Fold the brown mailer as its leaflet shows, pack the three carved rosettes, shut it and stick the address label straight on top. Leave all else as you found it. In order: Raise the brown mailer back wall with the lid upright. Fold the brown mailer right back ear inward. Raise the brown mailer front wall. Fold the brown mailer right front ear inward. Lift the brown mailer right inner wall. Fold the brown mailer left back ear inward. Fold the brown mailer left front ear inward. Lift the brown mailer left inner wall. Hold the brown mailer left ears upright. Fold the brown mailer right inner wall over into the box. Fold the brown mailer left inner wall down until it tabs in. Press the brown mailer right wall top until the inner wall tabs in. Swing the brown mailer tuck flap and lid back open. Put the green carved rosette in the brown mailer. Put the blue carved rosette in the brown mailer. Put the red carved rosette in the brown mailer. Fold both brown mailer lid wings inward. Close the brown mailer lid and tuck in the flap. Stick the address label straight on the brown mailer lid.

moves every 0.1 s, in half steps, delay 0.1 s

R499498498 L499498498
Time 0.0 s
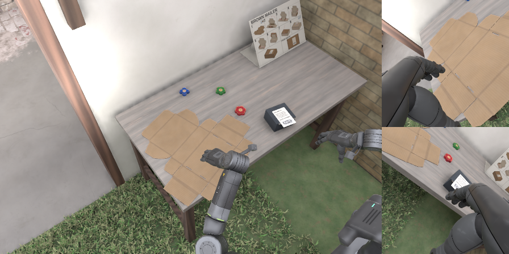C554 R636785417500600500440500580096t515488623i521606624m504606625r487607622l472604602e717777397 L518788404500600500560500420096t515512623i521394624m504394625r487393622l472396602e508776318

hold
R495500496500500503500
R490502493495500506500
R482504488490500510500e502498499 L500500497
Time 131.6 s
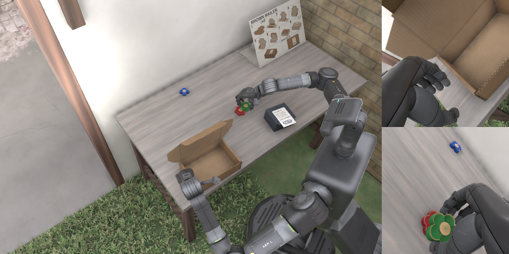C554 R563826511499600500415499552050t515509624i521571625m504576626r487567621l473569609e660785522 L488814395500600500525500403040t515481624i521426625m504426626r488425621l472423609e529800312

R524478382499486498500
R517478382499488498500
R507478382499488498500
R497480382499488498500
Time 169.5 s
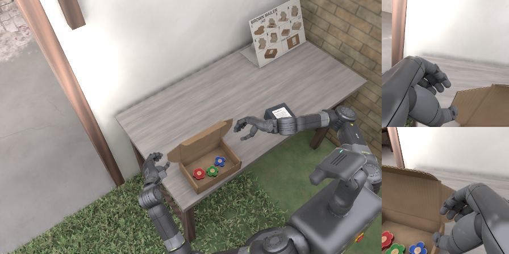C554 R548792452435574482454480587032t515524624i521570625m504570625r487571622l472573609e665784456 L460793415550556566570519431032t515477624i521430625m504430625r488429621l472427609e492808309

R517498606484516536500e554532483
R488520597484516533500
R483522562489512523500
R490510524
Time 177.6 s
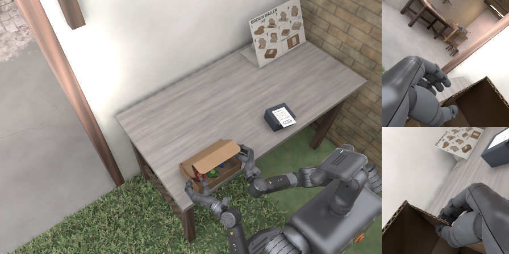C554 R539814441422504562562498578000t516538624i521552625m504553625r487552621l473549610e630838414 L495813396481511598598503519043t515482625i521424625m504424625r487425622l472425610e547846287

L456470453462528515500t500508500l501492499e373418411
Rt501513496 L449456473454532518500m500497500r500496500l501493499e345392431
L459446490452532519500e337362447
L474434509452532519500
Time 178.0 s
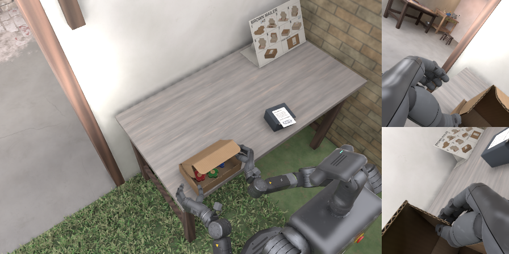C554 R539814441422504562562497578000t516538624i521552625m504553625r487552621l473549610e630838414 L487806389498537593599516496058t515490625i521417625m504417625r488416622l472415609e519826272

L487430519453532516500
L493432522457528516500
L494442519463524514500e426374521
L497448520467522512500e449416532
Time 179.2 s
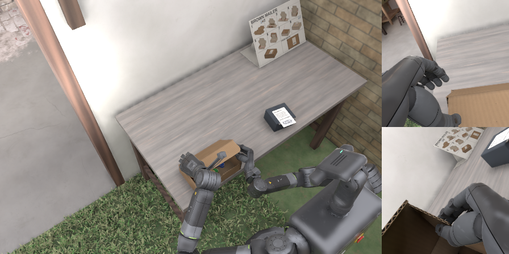C554 R539814441422504562562498578000t516539624i521552625m504553625r487552621l473549610e630838414 L499786410514594531572512432058t515490625i521417625m504417625r488416622l472414609e485790319

L586494589454532518500e525442662
L584502580458530517500e531432633
L580516568463526517500e532430603
L556516544475518510500e524446561
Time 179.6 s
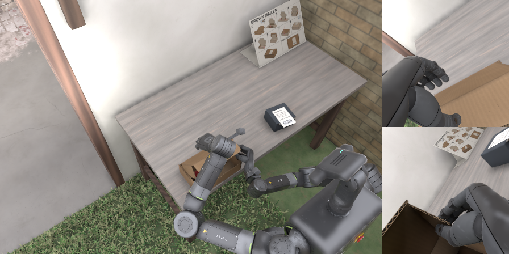C554 R539814441422504562562498578000t516539624i521552625m504553625r487552621l473549610e630838414 L514787424507600502558498418058t515490625i521417625m504417625r488416622l472414609e488781342

L530510521e513472528
hold
hold
L499498498500500500500
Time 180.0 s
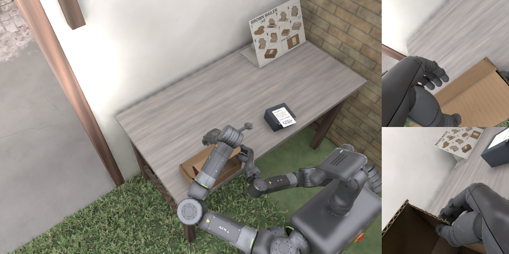C554 R539814441422504562562498578000t516539624i521553625m504553625r487552621l473549610e630838414 L519789427504600494553493415058t515490625i521417625m504417625r488416622l472414609e491774350

hold
hold
Rt501518493i499490496m500495497 L505514494503494500500
Rt503531485i498483492m500491495r501496498 L509528489504488502500e495506489
Rt506541476i497477489m501488494r501494497 L509534489504490502500e492502486
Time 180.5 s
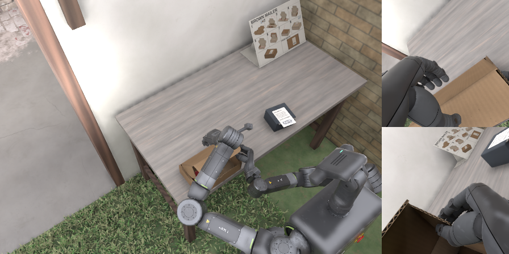C554 R539814441422504562562498578000t516539624i522552625m504553625r488552621l473549610e630838414 L519791426503600495556494417058t515490625i521417625m504417625r488416622l472414609e491775349

Rt506541475i497477488m501489494 L505528494e492496486
Rm501489494 L502526499500498500500
Rm500488494 L500526500
Ri498476488 L498528501
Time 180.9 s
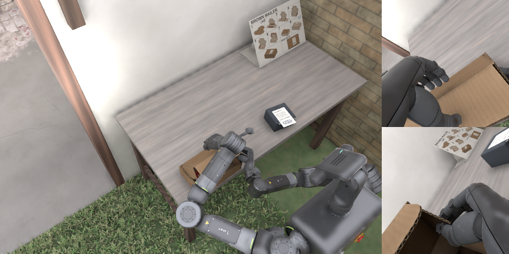C554 R539815442422504562562497578000t515540624i521552625m503553625r488552621l473549610e630838414 L520797426503600496558495419059t515490625i521417625m504417625r488416622l472414609e490775347

L497528502501500502500t500497500i500502500m500503500r500503500l500503500
Ri498476487m503489494 L500522503509500506500t500492500i499504500m500502500
Rt505532483i499482491m503491495r501495498 L500514500517500513500t501483498i499508499m500504499r500506500l500505500
R502498499497496500500t501512496i500494498m501497499r500498499 L502508499515500511500t500490499i500504500m500501500l500504500
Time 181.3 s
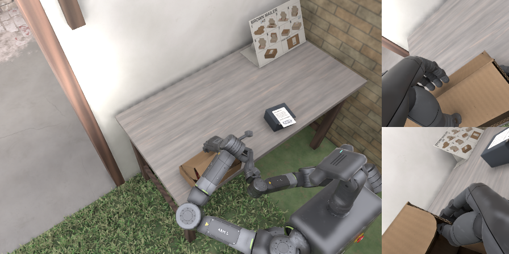C554 R539815442422504563563497578000t515540624i521552626m502553625r487552621l473549610e630838414 L519801426499600501558501419051t515486624i521421625m504419625r488419622l472418609e490778345

R500498497497492500500t500499500i500501500m499500500r500501500 Lt500501500i500498500r500499500l500499500
R499498496497490502500t500499500i500501500m499501500r500501500l500502500
R498498494497490502500t500499499i499501499m499502499r500502500l500503500 Lt501504500i500497500
R503496490t500499499i500502499m499502499r500503500l500504500 Lt502502500i500499500
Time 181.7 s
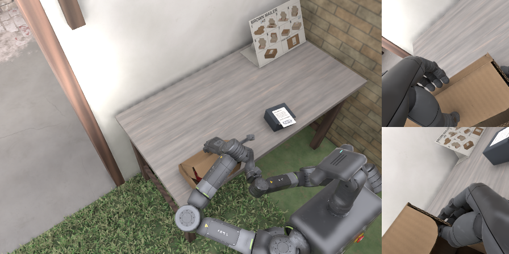C554 R539815441419504558558499581003t514537624i521555626m501555626r487554622l473551610e632839415 L519801427497600504558505419053t513488624i521419625m504419625r488419622l472417609e489778345

R510496486t501495500i500506499m500506499r500506500l500507500
R524498468t501489500i500512499m501512499r500507500l500516500
R540498452t500485500i500518499m501514499r500512500l500517500e521512485
R555496446498496494500t500483500i500517500m502515500r500514500l500515500e535512490 Lt502498501
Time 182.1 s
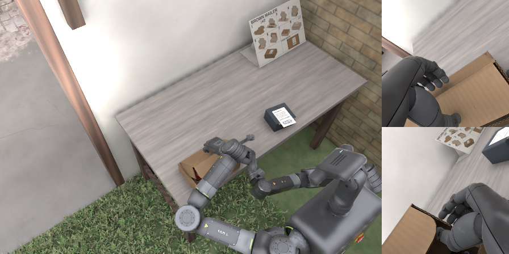C554 R543814435418505557557499582025t515527624i520567625m501567624r487563621l473566610e634840413 L519801427497600504558505419055t515489624i521419625m504419625r488419622l472417609e489778345

R563492460495490486500t500482501i500516501m502516501r501517500l499519500e547508504
R570490494490480473500t500482501i500515501m502517501r501520500l500520499e571502520
R570488529487472460500t500482500i500516500m501517500r500517501l500519497e588496530
R562486552486466453500t500482500i500516500m501517500r500520500l500515495 L503504498504500502500t500498500
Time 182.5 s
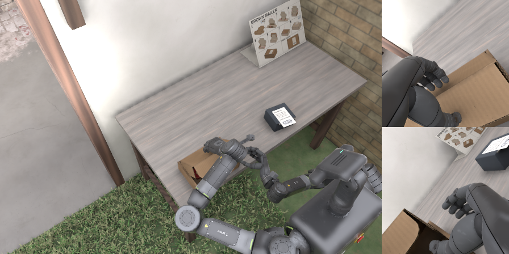C554 R556813433414522546547496588068t515505625i521588626m504588625r488586622l472590609e647841416 L519801427497600504558505419054t516488625i521419625m504419625r488419622l472417609e489778344

R545488556486466453500t500483498i500516499m500517500r500519500l500512495 L507510493506502505500
R523490560486466453500i500511499m500513500r500512499l500508496 L507514490509500506500
R507494561485466452500i500506499r500508499l500507496 L506514488510500507500
R497496561485464452500e513434577 L507514490510500507500
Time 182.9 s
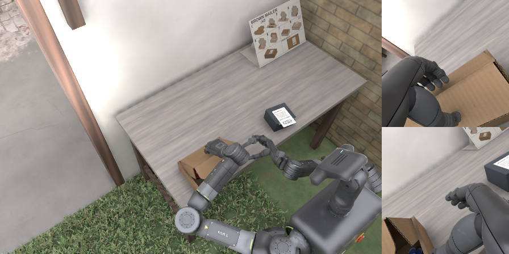C554 R562813443418553522522493597096t515489623i521605624m504606625r488605622l472602603e658832429 L520803425494599509558511419052t516487625i521419625m504419625r488419622l472417609e489780342

R491496560486464453500r500502500e508430573 L507514490509500509500
R484498560493460456500 L507514490509500506500t500500499
R475502555499456461500 L507512490509500506500
R467506546508450470500 L504508492t499501499
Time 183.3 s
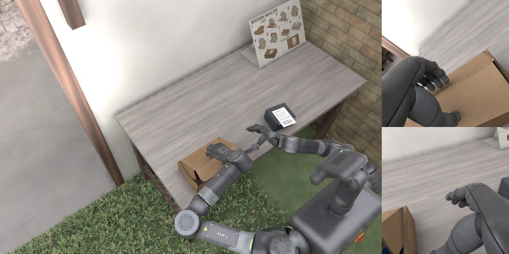C554 R559813455436576499493495600096t515488623i521605624m504606625r488607622l473602603e659819442 L521806424489598515557519420052t516486624i521419625m504419625r488419622l472417609e488783340

R459508539515448477500l499502499 Lt499501500
R458512537519446482500
R454512535520444483500
R454512535520444483500 Lt499501501
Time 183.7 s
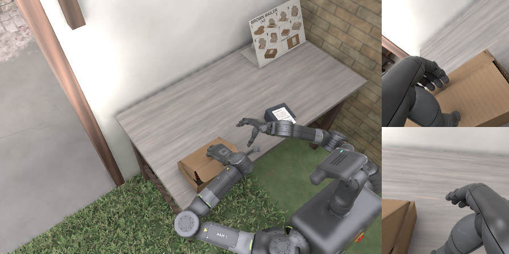C554 R551815462450586487457488589096t515488623i521605624m504606625r488607622l472604602e658811447 L522806423488598516557520420052t515486624i521419625m504419625r488419622l472417609e488783340

R453512534520446483500
R452512532520446483500
R450514530522444482500
R449516522522444482500 Lt499501500
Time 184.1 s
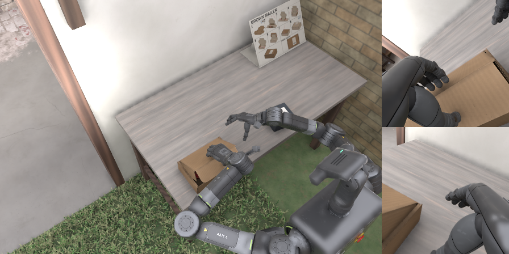C554 R543818469466593483426485565096t515488623i521605624m504606625r488607622l472604602e651804451 L522806423488598516557520420053t515487625i521419625m504419625r488419622l472417609e488783340

R448518513522446482500
R446520497520446483500
R444520486520446483500
R443522479522444482500
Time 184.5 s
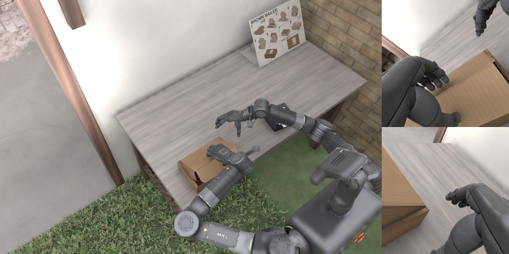C554 R532822470483598487406488531096t515488623i521605624m504606625r488607622l472604602e637798451 L522806423488598516557520420053t515487625i521419625m504419625r488419622l472417609e488783340

R443522479523446484500
R444522476521446485500e413462481
R448520478518450484500e414456476
R468512486515466490500
